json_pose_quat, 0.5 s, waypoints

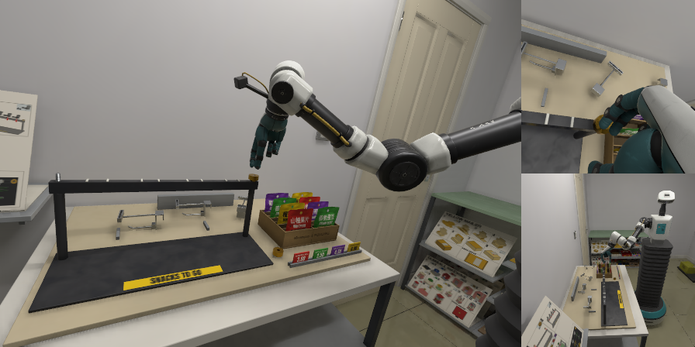R 530 -499 1103, 14 20 -97, -16 -96 -22, 38, tips 15 20 125, 24 73 125, 6 73 126, -10 40 66, -21 39 60. Base. Camera 696 104 1230, -28 -93 -24, -96 25 14
{"arm": {"position": [0.530, -0.499, 1.103], "rotation": [0.105, -0.988, 0.090, -0.063], "gripper": 0.038, "thumb": [0.015, 0.020, 0.125], "index": [0.024, 0.073, 0.125], "middle": [0.006, 0.073, 0.126], "ring": [-0.010, 0.040, 0.066], "little": [-0.021, 0.039, 0.060]}, "base": [0.000, 0.000, 0.000]}

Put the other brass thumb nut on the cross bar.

{"arm": {"position": [0.536, -0.453, 1.121], "rotation": [0.174, -0.954, -0.197, -0.144], "gripper": 0.037}}
